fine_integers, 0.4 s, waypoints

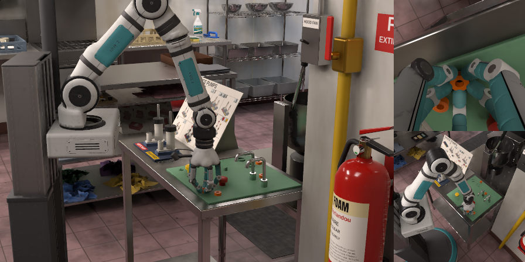R 453 24 25, 0 0 -100, 80 60 0, 18, tips 0 -17 145, 16 -6 145, 10 14 145, -10 14 145, -17 -5 145. Base. Camera 297 -1760 756, 7 96 -28, 100 -7 0
45330,2441,2519,-13978,-28133,32,1834,0,-1713,14546,1644,-573,14490,992,1434,14465,-980,1383,14521,-1651,-519,14492,0,0,0

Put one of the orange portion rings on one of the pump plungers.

43938,7467,7902,-14387,-27942,42,326,0,-769,14098,376,-137,13842,348,505,13906,-197,216,13796,-373,-153,13846,-8,-14,0
